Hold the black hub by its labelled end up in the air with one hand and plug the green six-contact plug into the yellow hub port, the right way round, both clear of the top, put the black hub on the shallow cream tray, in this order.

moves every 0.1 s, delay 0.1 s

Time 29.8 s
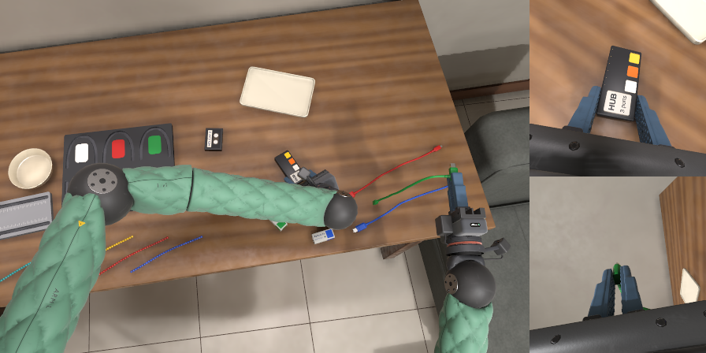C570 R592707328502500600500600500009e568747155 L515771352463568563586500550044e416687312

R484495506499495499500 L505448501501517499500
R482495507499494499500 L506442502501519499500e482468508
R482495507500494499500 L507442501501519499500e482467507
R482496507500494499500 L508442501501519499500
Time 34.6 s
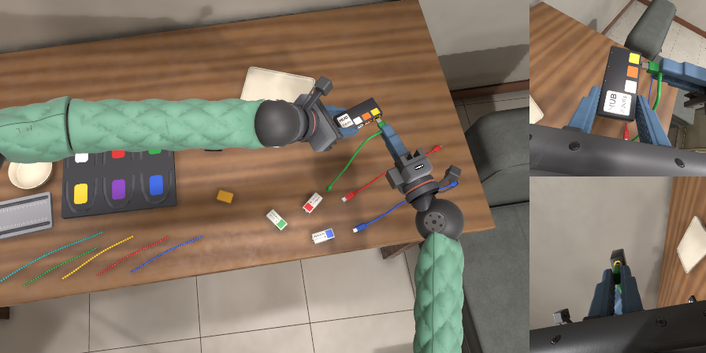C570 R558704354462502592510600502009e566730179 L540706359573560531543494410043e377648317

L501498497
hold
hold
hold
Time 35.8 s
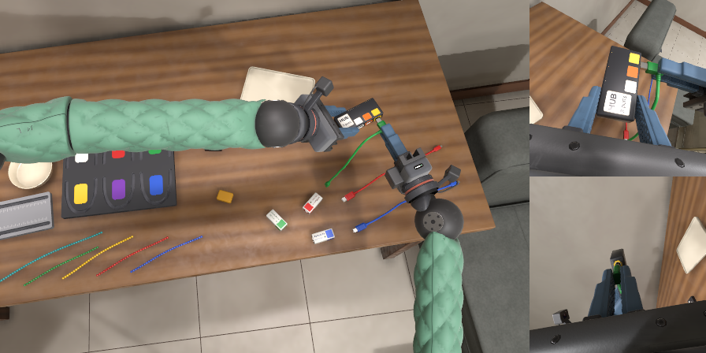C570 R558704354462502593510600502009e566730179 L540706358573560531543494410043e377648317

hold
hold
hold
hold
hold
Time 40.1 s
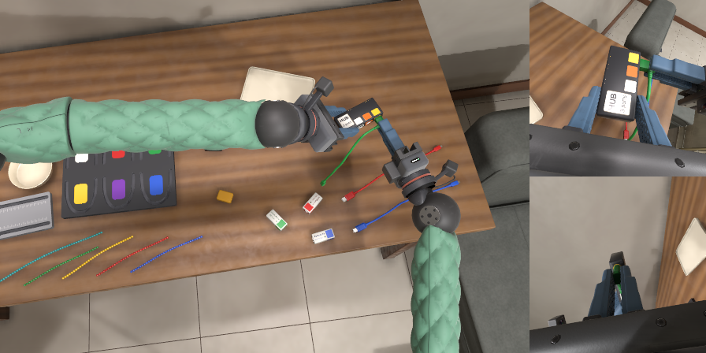C570 R557704357463504593511599500009e565728182 L540706358573560531543494410044e377648317

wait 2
R501497497500500500525 L499498499
L500498499500500500500
R501498498 L500498498
R500498498
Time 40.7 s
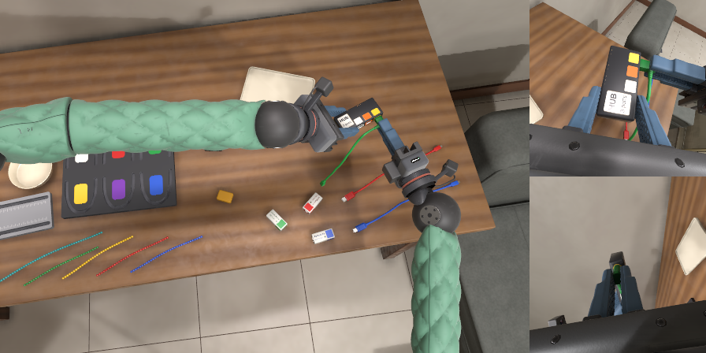C570 R557704357463504593511599500009e565728182 L540706358574560531543494410043e377649317

hold
R502497494500500500533
R509497478e508503489 L500498498
R517496460500500500508e519508472
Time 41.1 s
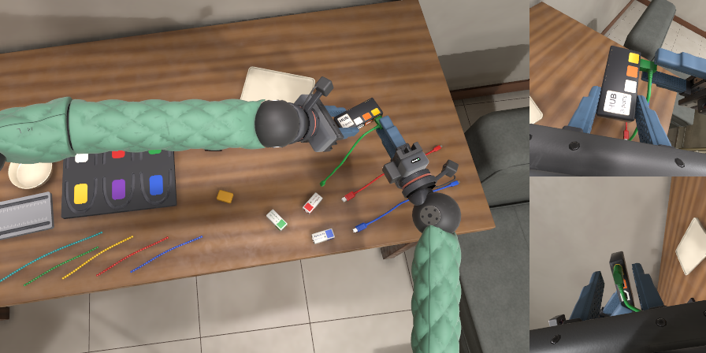C570 R557704356463504593511599500037e566728181 L540706358573560531543494410043e377649317

R523495449e522512462 Le510500501
R521495451e517511465 L499498498
R514496468 L489502503501498502500
L477508508500496503500
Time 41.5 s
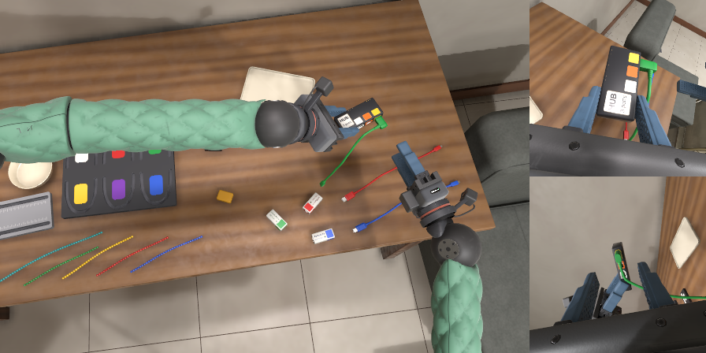C570 R565703339463504593511599500050e576732165 L540706358573560531543494410043e376648317

L463514516500494504500
R498498500 L455519520500492505500e481505497
R500498497 L454522523500492505500e483505497
R500498497 L457524525500493505500e488509498
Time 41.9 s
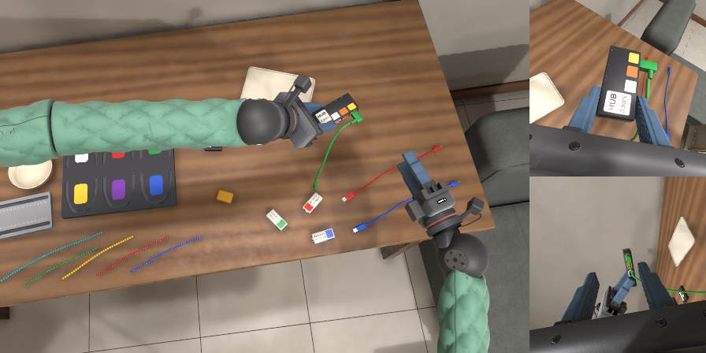C570 R566703336463504593511599500050e577733163 L526712365567564537551497414043e368649316

L463529527500494504500e493512499
R500497499 L468531531500495503500e499512500
L476532530500497502500e507513502
L481533531e512514503
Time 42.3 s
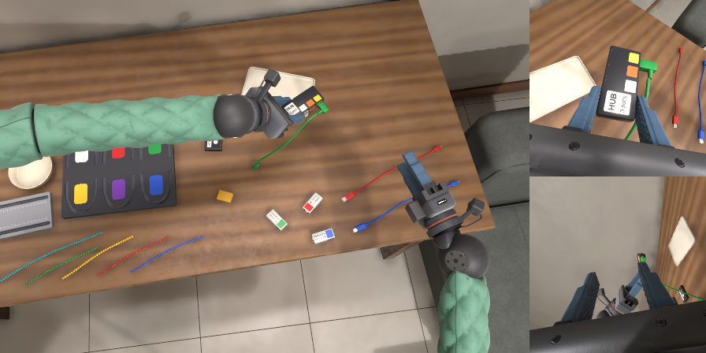C570 R566703336462504593511599500050e577733162 L511724376560568542558499418043e361652314

R500498498 L486532529
L488532530
L489532529
R500498498 L489531529e523514504
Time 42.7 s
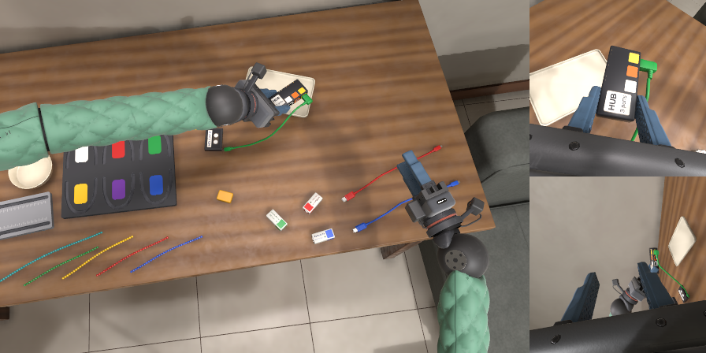C570 R566703336462504593511599500050e577733162 L504738390559569543559500419043e363657315

L488532529
L489531529
L489532528
L489531528
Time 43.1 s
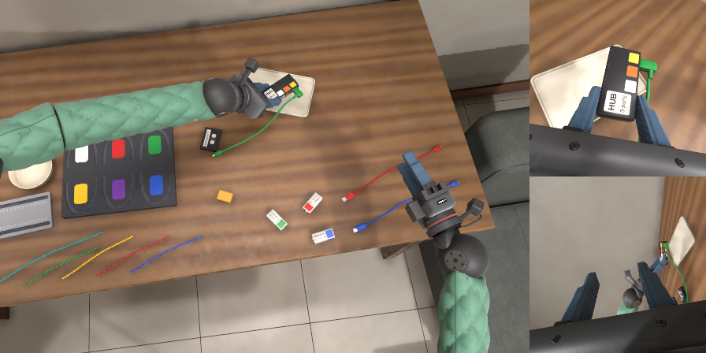C570 R566703336462504593511599500050e577733162 L500752403559568542559500419043e369663316

L491525522
L493517515
L497507506
L499500500
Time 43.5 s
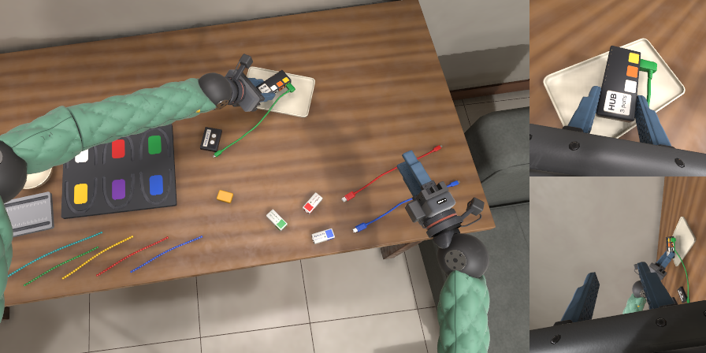C570 R566703336462504593511599500050e577733162 L496764414559568543559500419043e374671316

hold
hold
hold
hold
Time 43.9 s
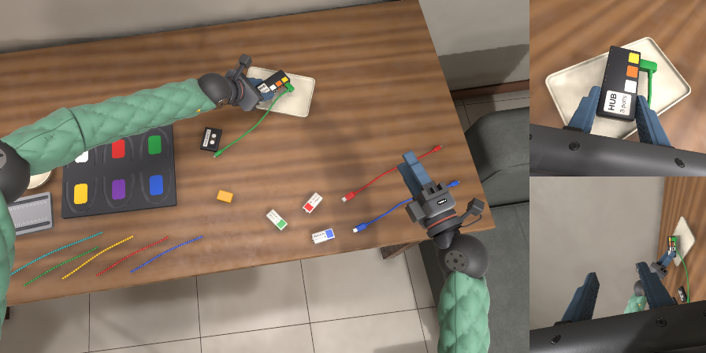C570 R566703336462504593511599500050e577733162 L496765414559568543559500419043e375672316

R500498499
R500498499 L501496498
hold
hold
hold
